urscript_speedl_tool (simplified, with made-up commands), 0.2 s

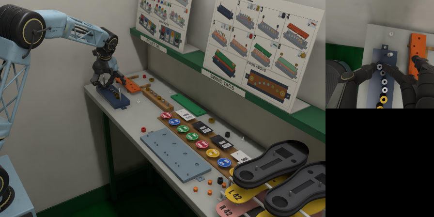R -293 728 1475, -16 94 32, 81 -6 59, 11, tips 0 -19 175, 30 94 176, 0 15 178, -30 95 176. Base. Camera 783, 0 51 86, 100 1 0

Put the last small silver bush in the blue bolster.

speedl(in_tool([0.015, -0.002, 0.010, 0.00, -0.44, -0.03]), a=5)
rq_move(255)
set_thumb([0.000, 0.000, 0.000])
set_index([0.000, 0.000, 0.000])
set_middle([0.000, 0.000, 0.000])
set_ring([0.000, 0.000, 0.000])
set_base([0.000, 0.000, 0.00])
